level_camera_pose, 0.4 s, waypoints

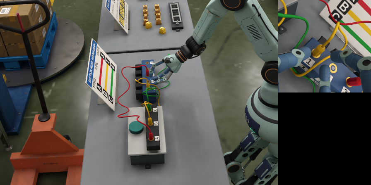R -7 1143 1398, -80 57 -20, -27 -5 96, 28, tips 0 -32 146, 16 10 146, -13 8 147. Base. Camera 1266, -5 66 75, 100 7 0
R498786599420557480473495596028t500500500i500500500m500500500 B500500500

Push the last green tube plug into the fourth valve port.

R508777606436574481458486590028
